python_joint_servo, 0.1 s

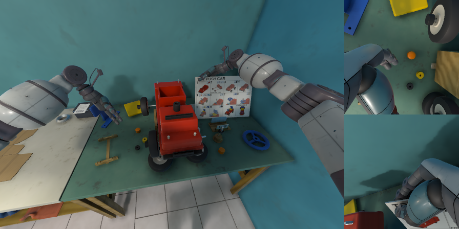R joints 105 42 -70 48 113 -66 39, 966 -330 1055, -13 86 -50, 86 -16 -49, 0, tips 21 47 152, 33 64 154, 10 65 153. L joints 88 48 -53 89 96 -99 74, 700 209 999, -61 -62 -50, -51 -17 84, 119, tips 21 28 143, 30 -144 144, 5 -144 145. Torso joints 448. Base. Head -9 41. Camera 215 -12 1412, 74 -11 -66, -15 -99 0
right.servo_j([1.834, 0.731, -1.214, 0.830, 1.974, -1.157, 0.678])
right.gripper.move(0.000)
right.move_thumb(0.021, 0.047, 0.152)
right.move_index(0.033, 0.064, 0.154)
right.move_middle(0.010, 0.065, 0.153)
left.servo_j([1.541, 0.836, -0.933, 1.551, 1.681, -1.728, 1.283])
left.gripper.move(0.119)
left.move_thumb(0.021, 0.028, 0.143)
left.move_index(0.030, -0.144, 0.144)
left.move_middle(0.005, -0.144, 0.145)
torso.move(0.448)
base.move(0.000, 0.000, 0.000)
head.move(-0.149, 0.722)

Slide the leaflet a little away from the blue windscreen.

right.servo_j([1.853, 0.742, -1.265, 0.852, 1.969, -1.082, 0.764])
right.move_thumb(0.025, 0.070, 0.143)
right.move_index(0.030, 0.053, 0.149)
right.move_middle(0.007, 0.054, 0.148)
left.servo_j([1.543, 0.836, -0.932, 1.552, 1.682, -1.729, 1.284])
left.move_index(0.030, -0.144, 0.145)
left.move_middle(0.005, -0.145, 0.145)
head.move(-0.152, 0.720)
